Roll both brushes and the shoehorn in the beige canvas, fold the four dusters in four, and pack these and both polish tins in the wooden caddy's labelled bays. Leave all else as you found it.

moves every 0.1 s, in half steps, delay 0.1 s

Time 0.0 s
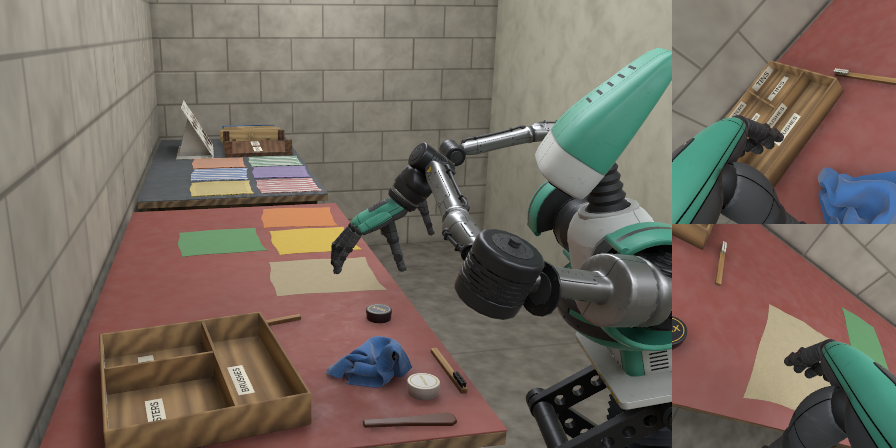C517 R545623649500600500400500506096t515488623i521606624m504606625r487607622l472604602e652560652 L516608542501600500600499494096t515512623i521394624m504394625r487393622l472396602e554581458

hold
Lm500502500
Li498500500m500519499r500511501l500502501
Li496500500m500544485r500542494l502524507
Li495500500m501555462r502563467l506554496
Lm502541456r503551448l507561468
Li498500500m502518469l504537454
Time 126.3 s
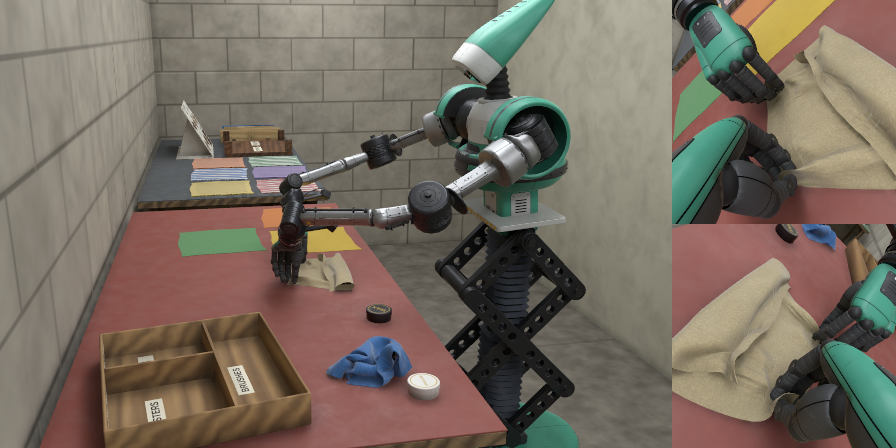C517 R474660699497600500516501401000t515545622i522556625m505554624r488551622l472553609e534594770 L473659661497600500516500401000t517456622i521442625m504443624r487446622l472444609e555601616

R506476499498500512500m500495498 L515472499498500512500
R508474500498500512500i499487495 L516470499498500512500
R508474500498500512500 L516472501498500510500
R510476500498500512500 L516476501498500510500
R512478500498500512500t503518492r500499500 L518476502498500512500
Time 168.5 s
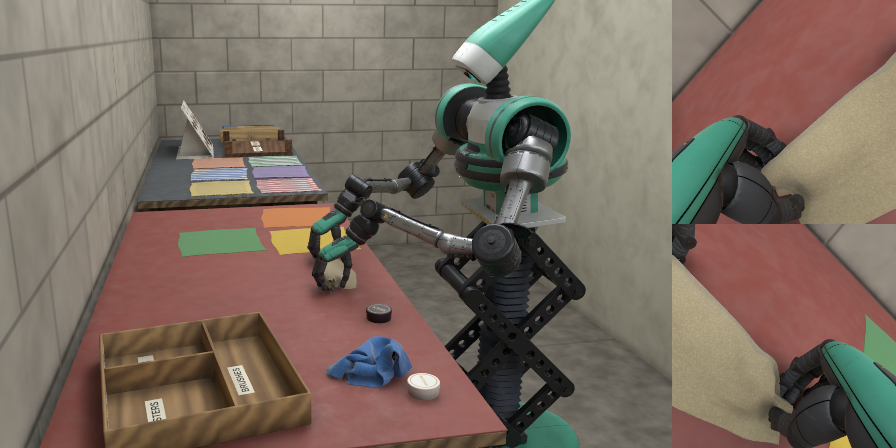C517 R493661704500600499406500466010t515535623i521559625m504561625r487557622l472559609e565620782 L498660654500600500600500499030t515476625i521430626m504432625r487432622l472430610e588619598

Rt500494501i500506501m500504501r500508500l500508500 Lt502477494i500511497m500506498
Rt500494501i500506501m500504501r500508500l500508500 L500502500t503472490i500514496m500508497
Rt500495501i500505501m500504501 Li500511497m500506498r500502500l500502500
Rt500496501i500504500m500504500 Lt501493498i500506499r500502500l500503500
Ri500504500r500501500l500501500 L500502500t500500501i500503500m500502501r500503500l500503500
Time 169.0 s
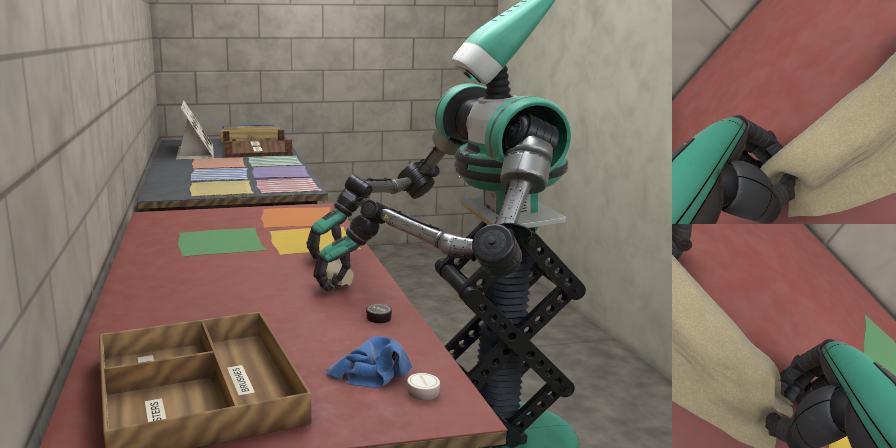C517 R493660704500600499406500466022t515529624i521565626m504565625r487566622l472568609e565620782 L499660654500600500600500499001t517455619i521439623m504439623r487438622l472435610e589620598

Rt500497500 Lt499504502i500502500m500501501l500503500
R500500500i500501500m499500500 L500502500t499505503i500501500r500503500l500503500
Ri500499500m500499500 L500502500t499506502l500503500
Rt500500501i500498500r500497500l500497500 Lt499505502i500500501l500501500
Rt501511498i500495499m501498500r500496500l500496500 L500502500t499506502i500498501m500499501r500498500l500498500
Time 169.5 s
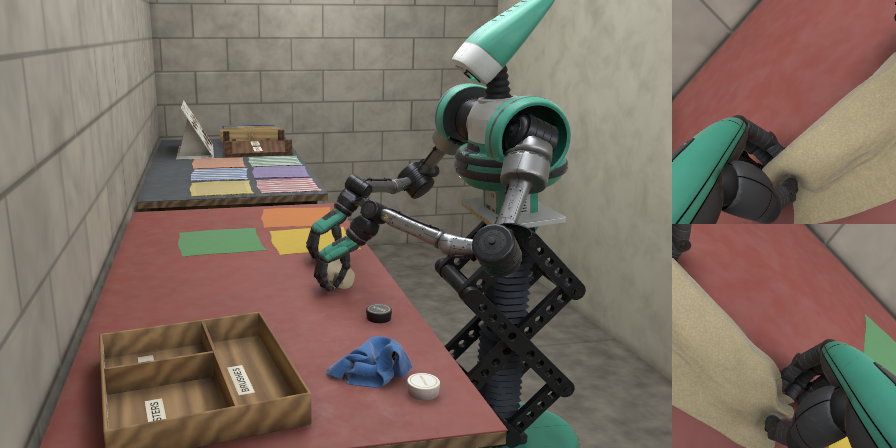C517 R493660705500600499406500466025t515527624i521567625m504566625r487566622l472568609e565620782 L499660654500600500600500499007t516461622i521440624m504439624r487442622l472440610e589620598

Rt502522493i500490497m500495498r500496500 Lt500507502i500497501m500498501r500495500l500495500
R500502500t503529489i499486495m500492497r500497500l501497500 L500502500t500507502m500498501l500495500
Rr500497500 Lt500501501i500499501m500499500r500502500l500502500
Rt502512495i499491497l500498500 L500502500t501493498i500503499m500502499r500505500l500505500
Rt502511495i500489497m500497499r500498500l500498500 Lt501486495i500507498m500505498
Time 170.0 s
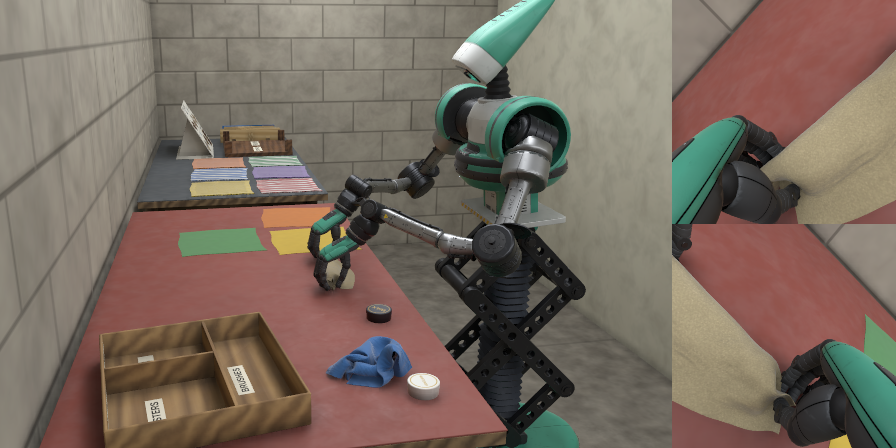C517 R493660705500600499406500466000t516546619i520561624m504560623r487560622l473563609e565620782 L498660654500600500600500499011t515464623i521439625m504438625r487440622l472438610e589620598

R498502500t502512495m500496499l500498500 L500502500t502485495i500508498
Ri500488497r500498500l500498500 Lt501490497
Rt502511496r500498500l500498500 Lt501493498i499505499r500501500
Rt502513494i499488496m500495499r500498500l500498500 Lt502486494i499509497m500505499l501501500
Rt502514494i499487496r500498500l500498500 Lt502483492i499511495m500506498r500502500l501502500
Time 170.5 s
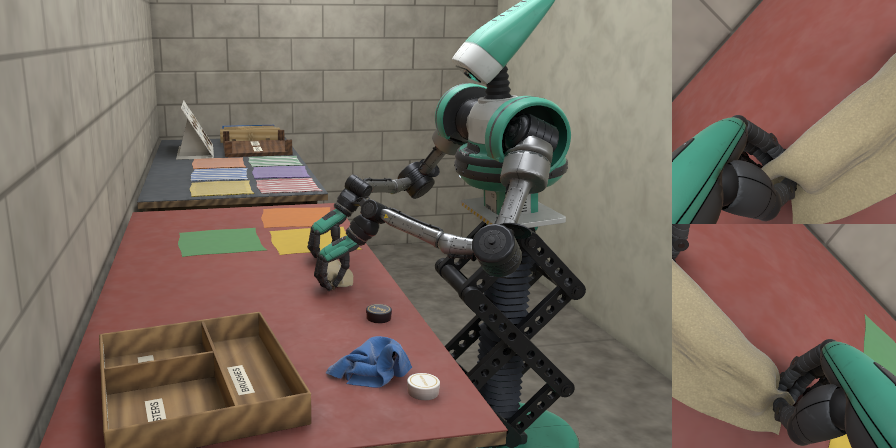C517 R493660705500600499406500466000t516546620i521560625m504559624r487557622l472559609e565620782 L499660654500600500600500499001t516457622i521441625m504441624r487443622l472441610e589620598

R500500500t502515493i499487495 Lt502481491i499512495m501506498
Ri499486495m501495498r500498500l500499500 L500500500i500513495m501506498
R500502500t502516493m501494498l500499500 L500500500
Rl500499500 Ll500501500
Lt502481491r500501500
Ri499485495r500499500l500499500 Lm500506497
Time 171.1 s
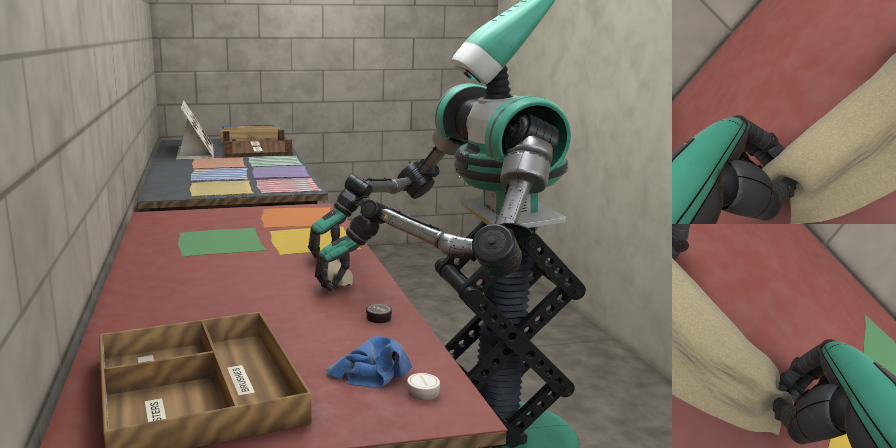C517 R493660705500600499406500466000t515546621i521560625m504558624r487555622l472557609e565620782 L499660654500600500600500499000t516456621i522441625m504442625r487445622l473443610e589620598

hold
R500500500t503516492 L500502500i498514495
Rt503517492i500484494m500493498r500499500l500499500
Lm500506498
Lr500501500l500501500
Rt502518492r500499500l500499500
Lt503480491m501506498
